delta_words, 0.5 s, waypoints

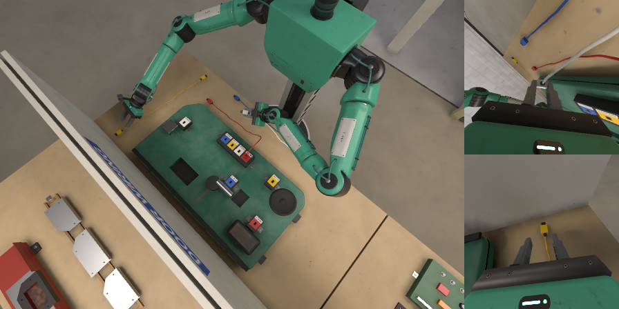R -581 1079 568, -62 59 -51, -63 -1 77, 42. L 73 1016 589, -64 61 47, -18 47 -86, 21. Base. Camera 1145, 0 94 33, 100 0 0

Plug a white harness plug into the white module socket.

R down 3 away 1 tipaway 0 L left 10 up 39 near 57 tipaway 20 ccw 28 tipright 20 close 20 B500500500
